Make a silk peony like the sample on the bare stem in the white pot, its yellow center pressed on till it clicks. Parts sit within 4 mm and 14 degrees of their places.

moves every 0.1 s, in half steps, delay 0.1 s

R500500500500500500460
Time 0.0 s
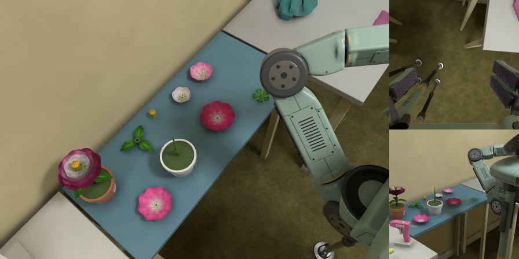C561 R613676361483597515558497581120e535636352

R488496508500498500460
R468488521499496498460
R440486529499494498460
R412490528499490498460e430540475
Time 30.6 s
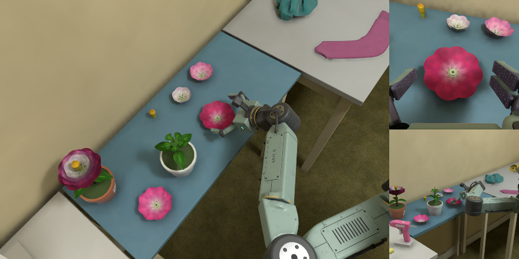C561 R505726382436561546552491585120e533680264

hold
R495516503
R491532508e494514509
R486530512
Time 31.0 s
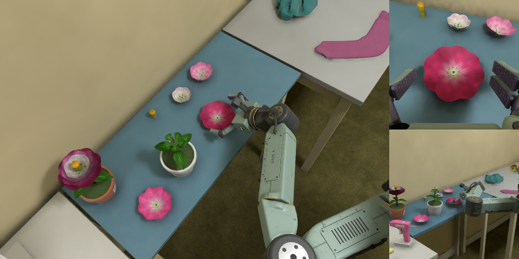C561 R504728382436561546552491585120e533681264

R480516513
R477506513
R477502513
hold
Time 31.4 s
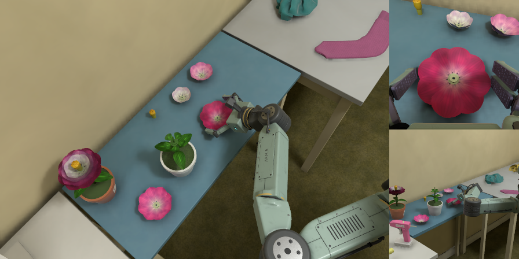C561 R499731385436561546552491585120e532683267

R497500502
hold
hold
R500500500500500500488
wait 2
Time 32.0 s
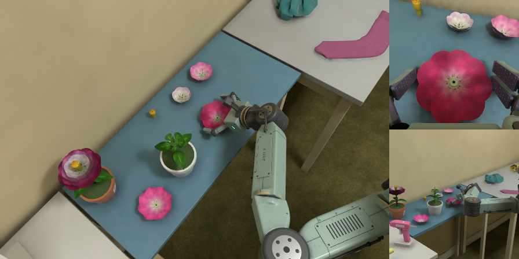C561 R498731386436561546552491585120e531684268

hold
hold
hold
hold
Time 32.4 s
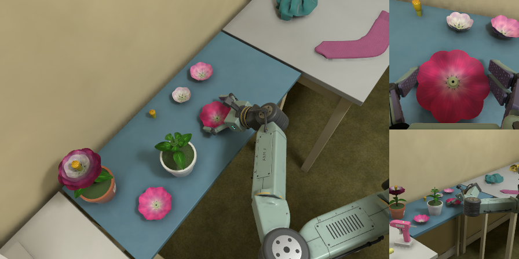C561 R499731386436561546552491585110e531683268

hold
hold
hold
hold
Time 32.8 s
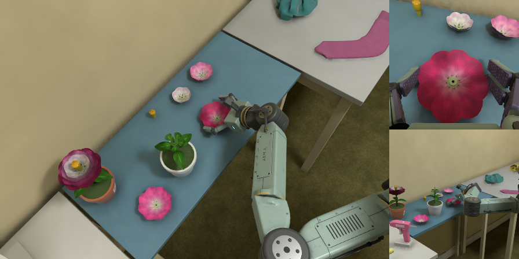C561 R499731386436561546552491585108e531683268

hold
hold
hold
hold
hold
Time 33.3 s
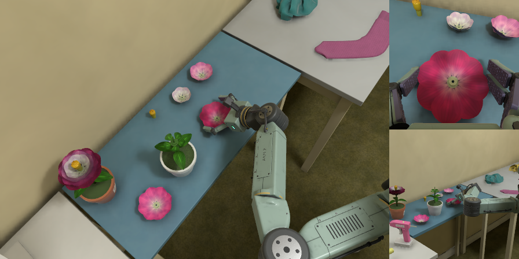C561 R498731386436561546552491585108e531684268

R500490500
R500478500
R500474500
R500478500
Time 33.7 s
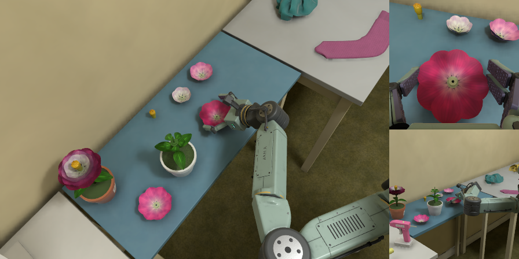C561 R498728386436561546552491585108e531682268

R500486500
R500496500
hold
R500498500
R499476498500498500500
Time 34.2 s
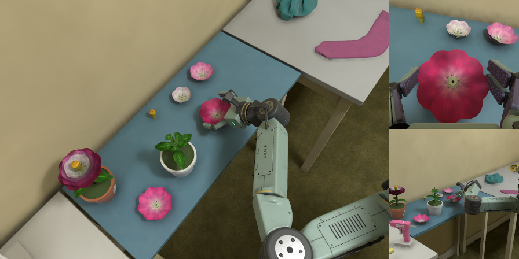C561 R499726386436561546552491585108e532681268

R498450497500496500500
R494424492500492500500
R490408485500488500500e512442499
R482400476500486500500e517436493
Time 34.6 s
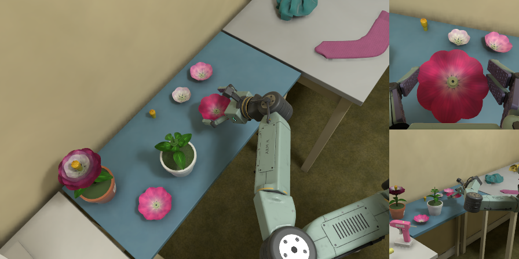C561 R498716385434561544549491586108e532675268

R475402466500486500500
R467410455500486500500
R460420447500486500500
R453426438500484500500
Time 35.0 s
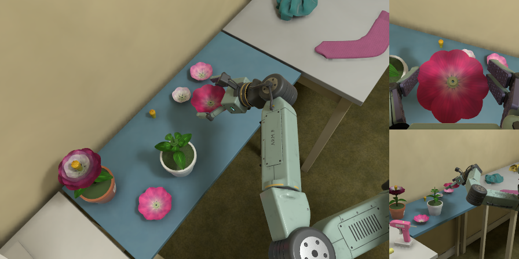C561 R493695377430561537540491591108e537663264

R449438431498484501500
R444450424498486501500
R442462421500486500500
R441476419500486500500
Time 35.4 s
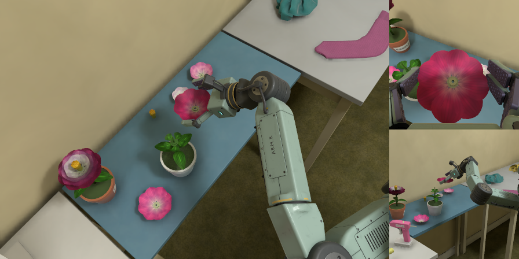C561 R482681362426561529530491595108e543659257

R442486421501488502500
R456502438501490502500
R469514458
R485514481
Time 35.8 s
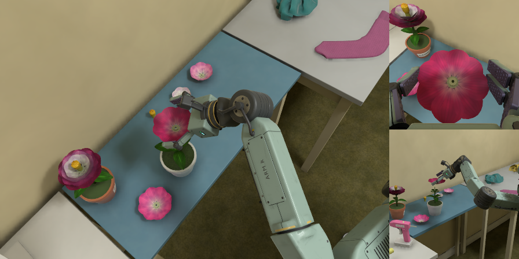C561 R470677346424561522521491597108e547661250

R496506493
R500500500500498500500
hold
hold
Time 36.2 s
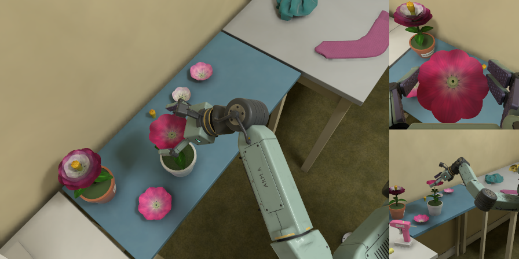C561 R468679343424561522520491598108e547663248

R502504499
R503508501
R501512502
R500512500
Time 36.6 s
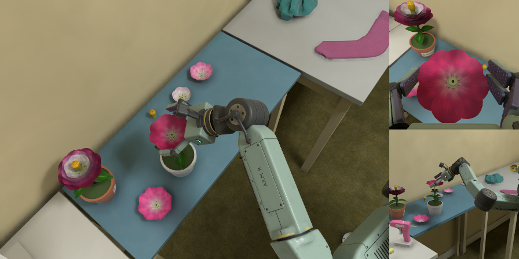C561 R468680343424561521520491598108e547663248

R500510500
R500508500
R500506500
hold
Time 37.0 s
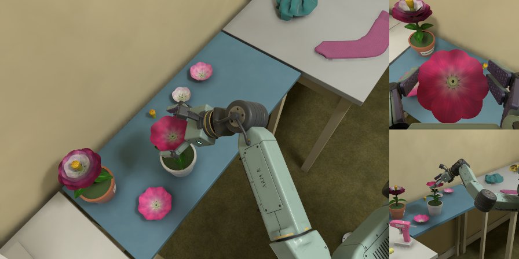C561 R468682343424561521520491598108e547664248

hold
hold
R500510500
R500522500e502502496
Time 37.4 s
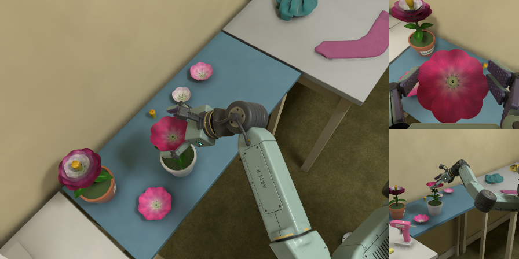C561 R468683343424561521520491598108e547664248

R500526500
R500522500500500500512
R500514500
hold
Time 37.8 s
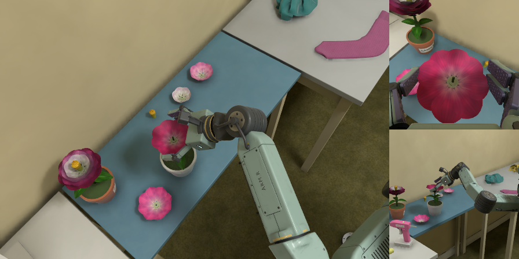C561 R468687343424561521520491598108e547666247

hold
hold
hold
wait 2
R500474500
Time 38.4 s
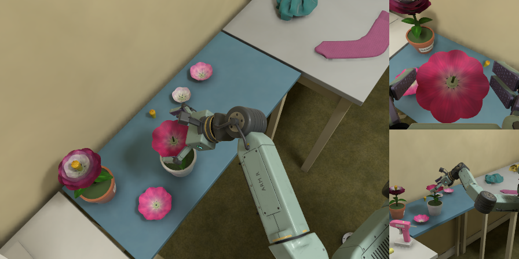C561 R468688343424561521520491598120e547666247

R507452496
R538460477500504500500
R567486453500508500492
R577504439500510500500
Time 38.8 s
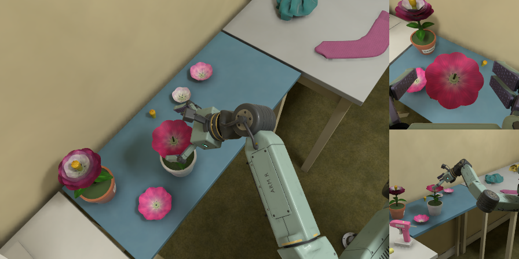C561 R474681340424561523522491597120e550663245

R575514428500512500500
R560528421501514502500
R543540413500514500500
R516552417500514500500
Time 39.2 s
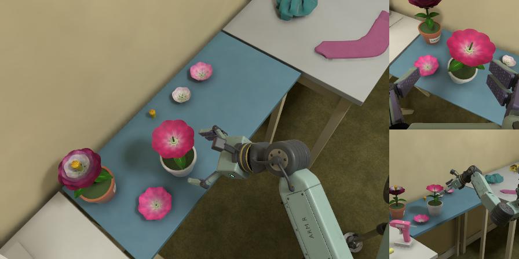C561 R488685324426560530531491595112e567672228

R494566420502514499500
R468572435502514499500
R448572448500514500500e525562490
R432572466500514500500
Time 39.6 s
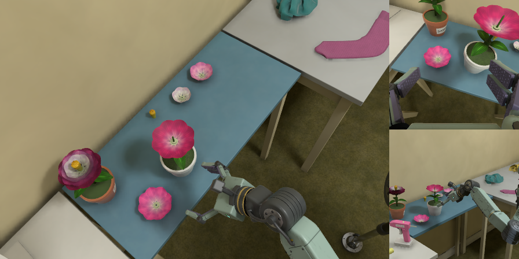C561 R485699308430560539541490591112e582691218

R423566482501512502500
R418562500501512502500
R413560510501512502500
R414552522500510500500
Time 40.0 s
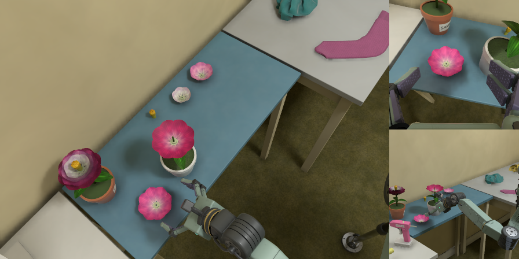C561 R468713305434559546550490586112e577701221

R416546530500510500500
R437534528501506502500
R458526521501502502500
R482512512
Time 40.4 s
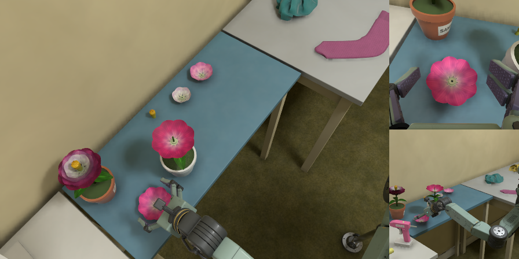C561 R452723310437559551556489582112e565706229

hold
hold
hold
R500508500
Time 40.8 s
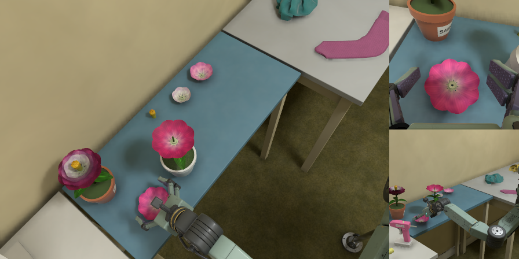C561 R450724311437558551556489582112e563707230

R500518500
R500522500500502500500
R502518499
hold
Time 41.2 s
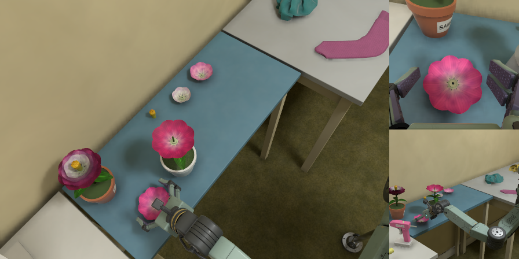C561 R450727311437558551556490582112e563708231

R500502500
hold
R500500500500500500482
hold
hold
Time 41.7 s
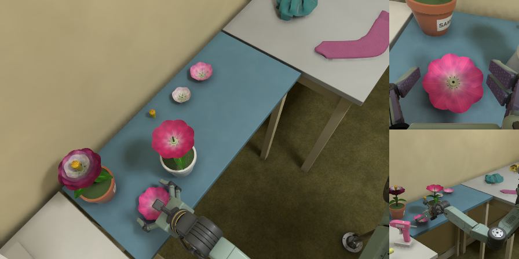C561 R451728311437558551557489582112e563709231

hold
hold
hold
hold
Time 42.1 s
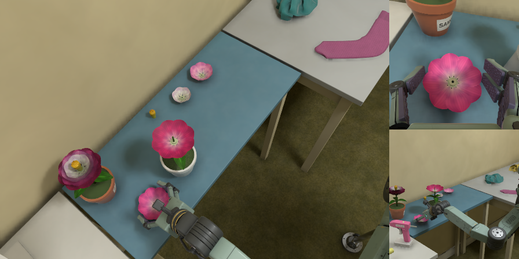C561 R451728311437558551556489582098e564709231

hold
hold
R498500501500500500497
R498500501500500500496
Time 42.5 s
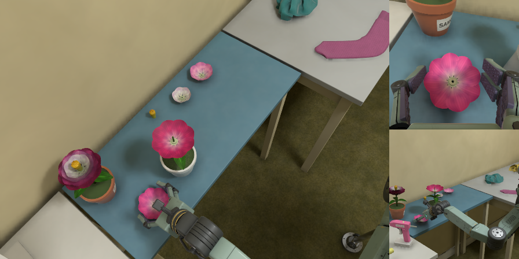C561 R451728311437558551557489582095e564709231

R500500500500500500509
hold
hold
hold
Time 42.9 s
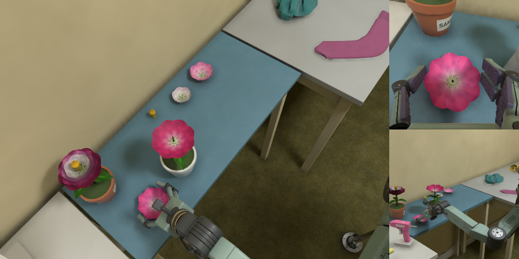C561 R451728311437558551556489582094e563709231

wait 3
R500492500
R500482500
R500478500
R500482500
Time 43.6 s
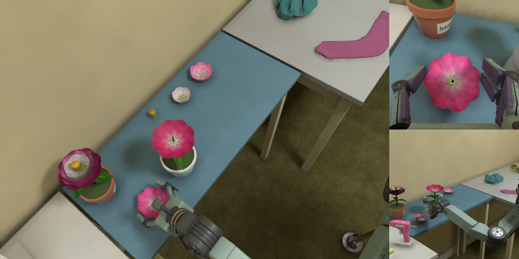C561 R451726311437558551556489582094e563708230

R500490500
R500496500
hold
hold
R507476496500496500500
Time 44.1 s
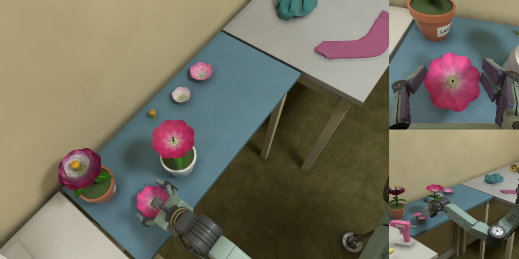C561 R451724311437558551556489582094e563707230

R518448491500494500500
R527422487500492500500
R534410487500490500500
R538400489500488500500
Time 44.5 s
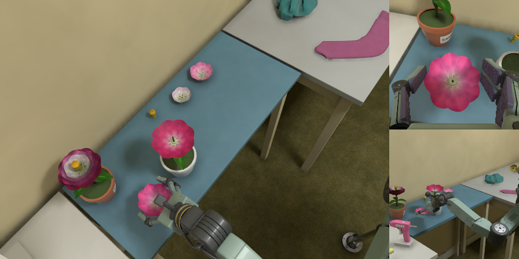C561 R455711309434558548552489585094e565701228

R542400494500486500500
R545402499500486500500
R548406506500486500500
R552410516499486498500
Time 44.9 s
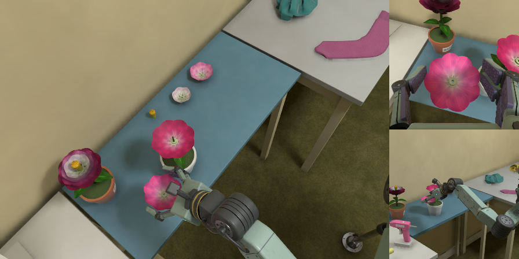C561 R464689308429558541543490590094e569688225

R555414528499484498500
R555430550500484500500
R550452570500486500500
R531480590500486500500
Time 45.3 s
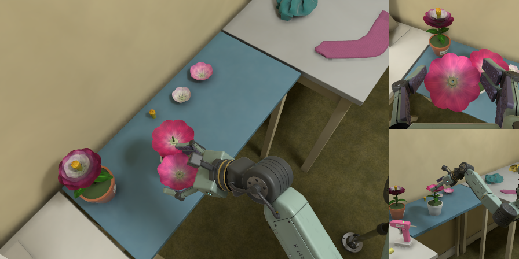C561 R477672316425558532532490594094e570672226

R508504598500488500500
R477520595500488500500e438452568
R455524581500490500500
R453522558500492500500
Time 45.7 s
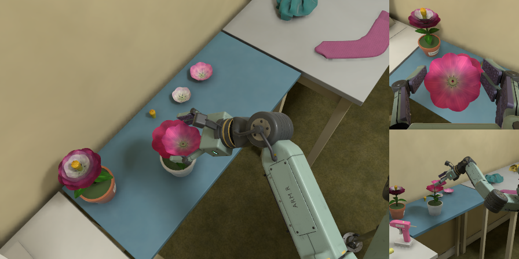C561 R476674336422558524522490597094e559659238

R462516533
R480508513
hold
hold
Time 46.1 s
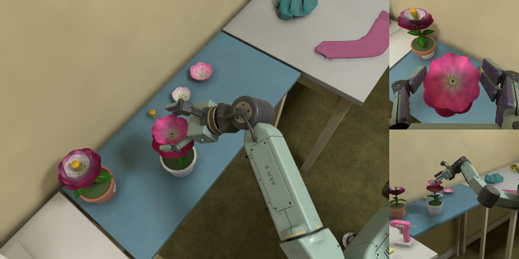C561 R469676343422559522520490598094e551657247

R499500498
hold
R499500498500498500500
R500502500
R500506500
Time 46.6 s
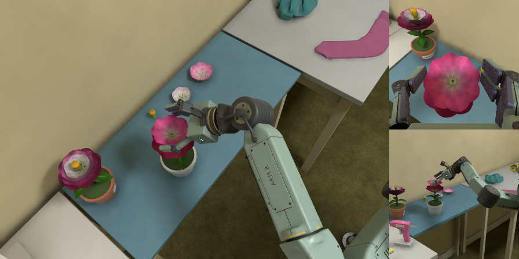C561 R469676343422558522519490598094e551658247

R500510500
R499512498
R500510500
R500510500
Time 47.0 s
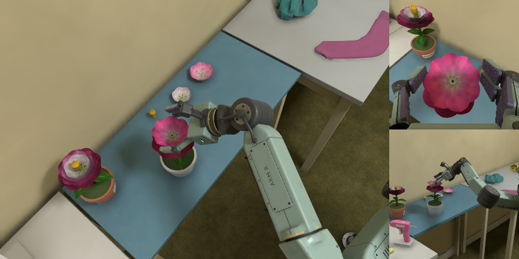C561 R469678343422558521519490598094e550658247

R500508500
hold
hold
hold
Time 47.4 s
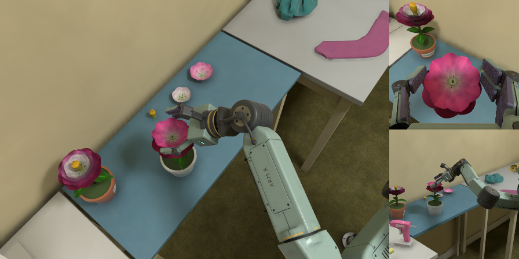C561 R469680343422558521519490598094e550659247

R500508500
R500518500
R500520500
R500518500500500500514
